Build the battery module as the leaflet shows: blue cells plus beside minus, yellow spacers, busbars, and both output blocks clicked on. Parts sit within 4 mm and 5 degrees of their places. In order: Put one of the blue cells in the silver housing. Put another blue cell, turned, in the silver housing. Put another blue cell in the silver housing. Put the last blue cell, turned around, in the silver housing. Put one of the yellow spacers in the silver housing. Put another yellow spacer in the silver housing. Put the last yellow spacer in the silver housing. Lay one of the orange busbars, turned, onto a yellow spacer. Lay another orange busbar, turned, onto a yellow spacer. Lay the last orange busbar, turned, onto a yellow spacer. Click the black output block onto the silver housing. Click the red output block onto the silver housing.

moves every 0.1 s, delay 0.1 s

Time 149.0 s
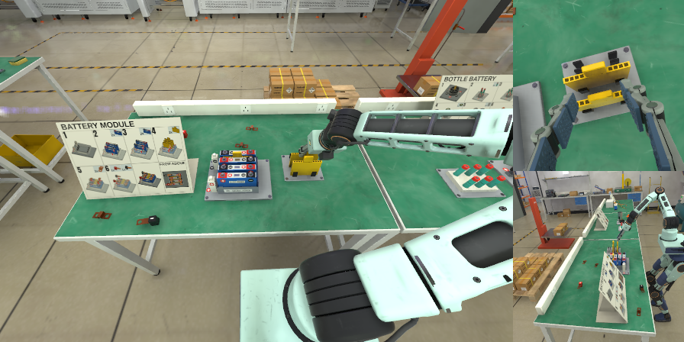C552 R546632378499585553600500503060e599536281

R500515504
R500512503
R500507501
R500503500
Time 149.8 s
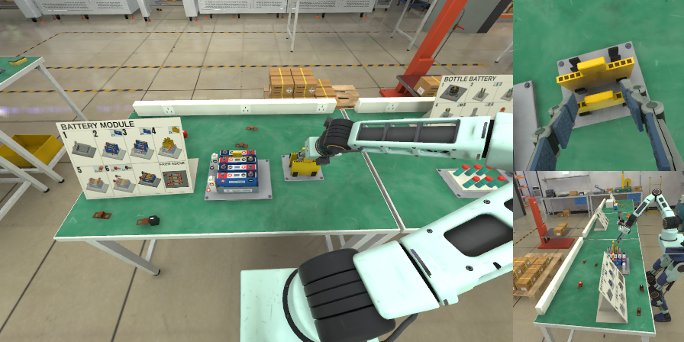C552 R546639380499585553600500503060e601540286

hold
hold
hold
hold
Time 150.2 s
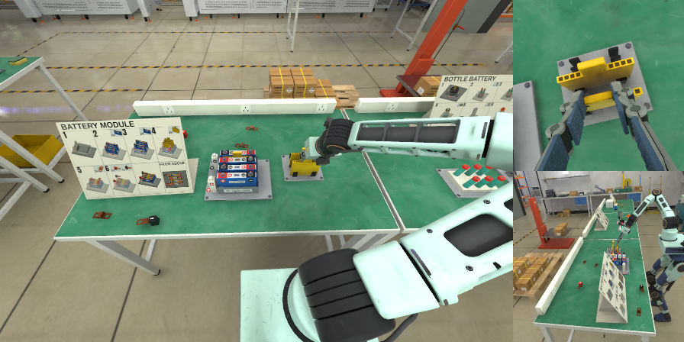C552 R546639380499585553600500503035e601540286

hold
hold
R500495500e501500497
R500489500
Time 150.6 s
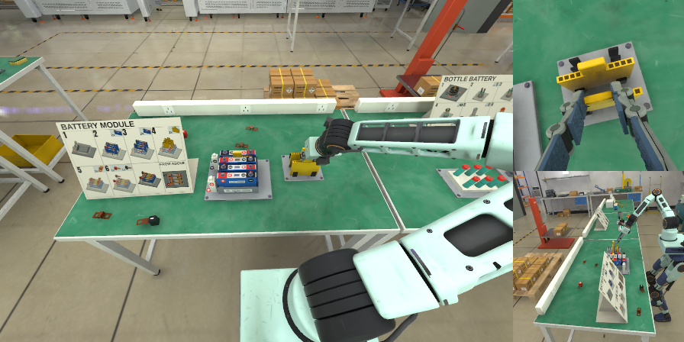C552 R545638380499585553600500503035e601540286

R500480500
R500471500
R499463500e493483483
R497459500e494485482
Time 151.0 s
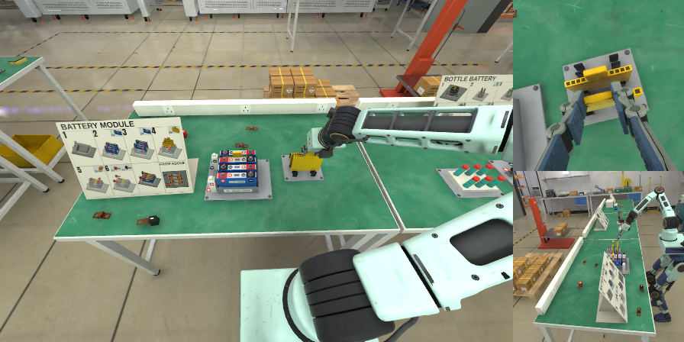C552 R546627380499585553600500503035e598534280

R490463498e493486488
R482469496
R471477494
R461485492
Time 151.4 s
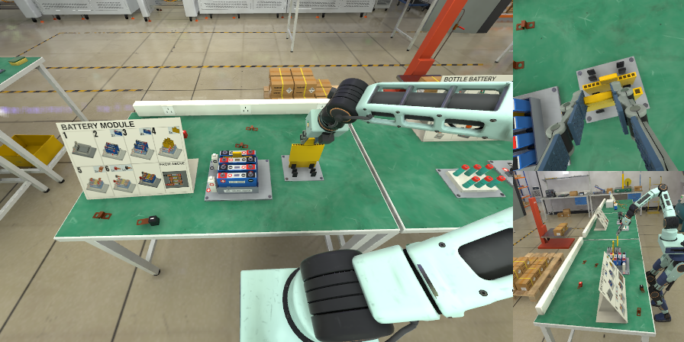C552 R538613378499585553600499503035e593527277

R454489491
R450491490
R449492489e474484519
R450492489500500501500
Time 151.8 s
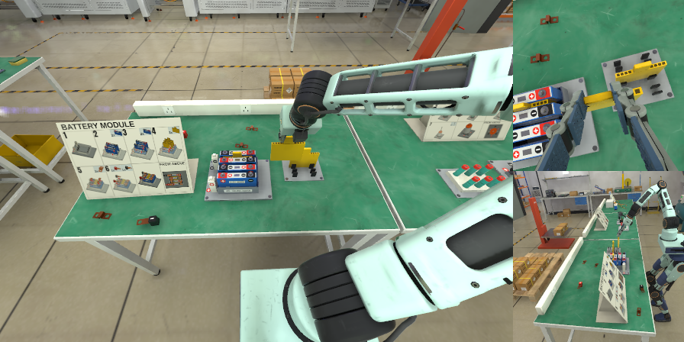C552 R517609374499585553600499503035e582519285

R450491489
R450491489
R450492489
R450493489
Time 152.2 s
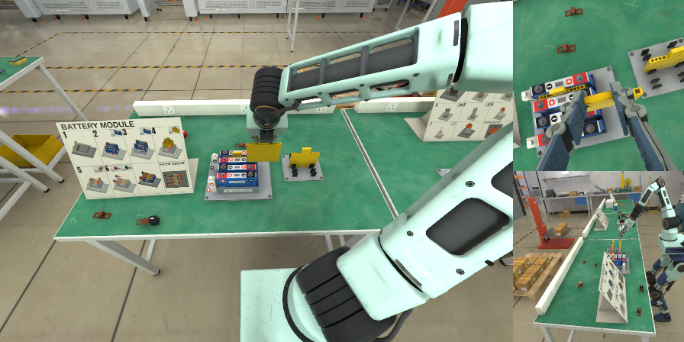C552 R495605369499585553600499502035e566511292

R455496490
R462500492
R473507494
R483511496
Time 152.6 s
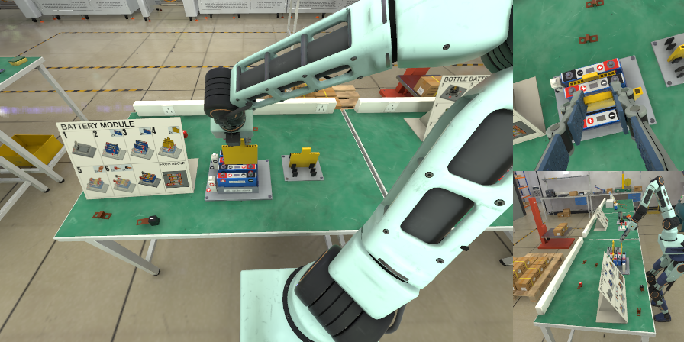C552 R479605365500585553600499502035e551507296

R492512498e493501508
R498509500
R500505500
hold
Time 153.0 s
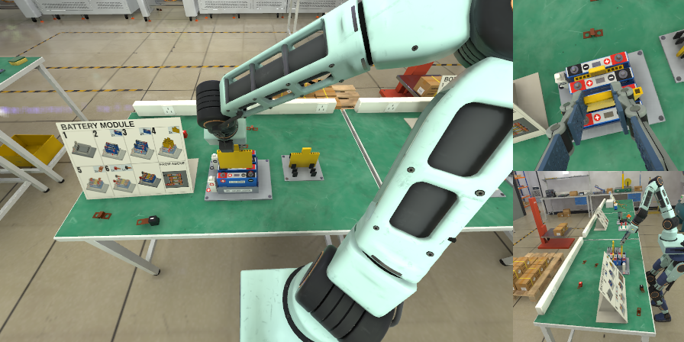C552 R477609365499585553600500503035e548507298

R500500500
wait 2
R500502500
R500506501
R500510501500499500500
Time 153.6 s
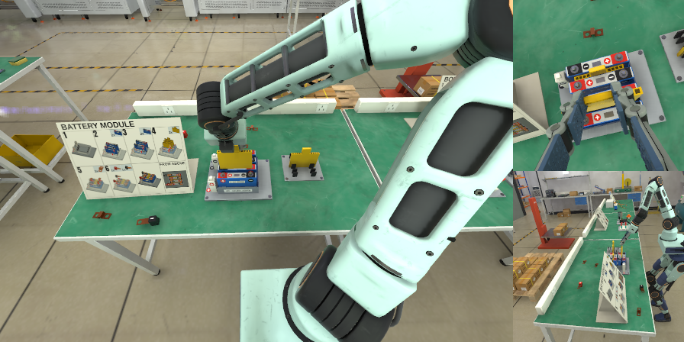C552 R477610365499585553600500503035e548508299

R501514501
R501519500
R500522500
R499523500
